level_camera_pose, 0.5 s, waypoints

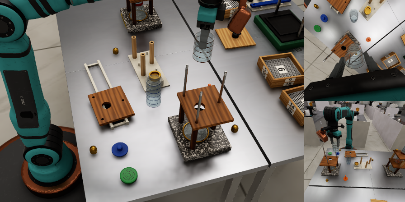R 157 622 806, 0 100 0, 25 0 97, 56. Base. Camera 1008, 0 75 67, 100 0 0
R539655452500600500525500597056 B500500500

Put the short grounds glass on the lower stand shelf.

R540654431500600500525500597046
